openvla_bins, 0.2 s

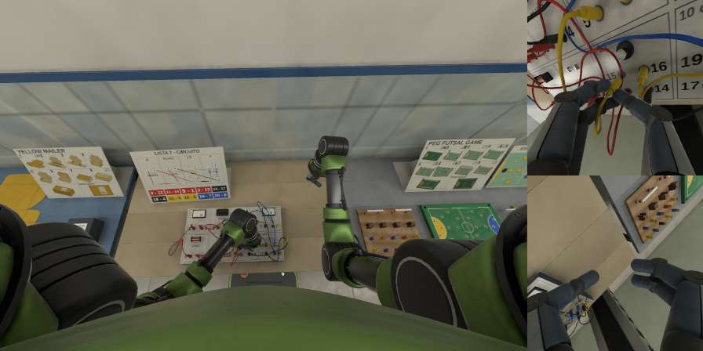R 261 51 841, 40 68 62, 76 13 -63, 39, tips 0 -29 130, 12 28 131, -12 28 131. L -100 311 897, -39 50 77, 85 52 8, 0, tips 0 5 142, 12 -14 147, -12 1 142. Base. Head 0 62. Camera 1024, 0 -47 -88

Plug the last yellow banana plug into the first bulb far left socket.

128 128 128 128 128 128 80 128 128 128 128 128 128 128 128 128 129 123 122 128 128 128 0 128 134 132 128 124 131 128 124 130 128 128 128 128 128
